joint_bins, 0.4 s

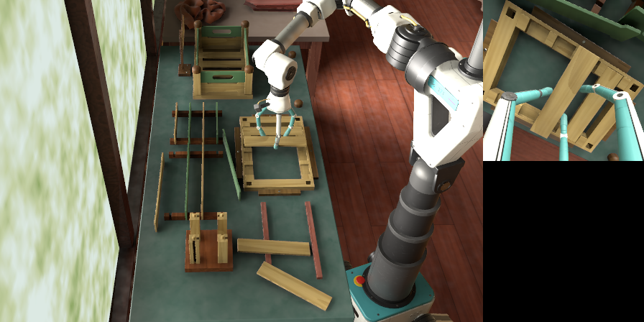R joints 98 95 -120 118 -102 70 -45, 308 -415 47, 1 1 -100, -33 -94 -1, 66, tips 0 -33 200, 37 22 199, -36 22 199. Torso joints 414. Base. Camera 949 829 1328, -27 -65 -71, -93 36 2

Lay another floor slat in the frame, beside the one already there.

125 129 127 125 127 123 123 91 128 128 128 128 128 128 128 128 128 128 128 128 128
